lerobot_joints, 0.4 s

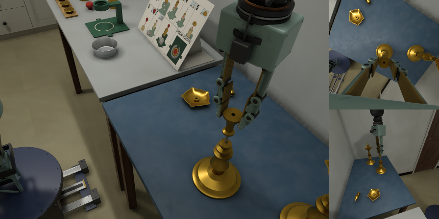R joints -48 50 78 0 53 116, 646 686 279, -1 -1 -100, 93 38 -1, 46. Torso joints 235. Camera 970 332 730, -63 34 -70, 46 89 2
{"j1.pos": -48.1, "j2.pos": 49.7, "j3.pos": 77.8, "j4.pos": -0.1, "j5.pos": 53.1, "j6.pos": 116.1, "grip.pos": 26, "t1.pos": 234.5}

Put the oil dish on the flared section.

{"j1.pos": -48.1, "j2.pos": 51.6, "j3.pos": 79.2, "j4.pos": -0.2, "j5.pos": 49.3, "j6.pos": 116.2, "grip.pos": 21, "t1.pos": 234.7}
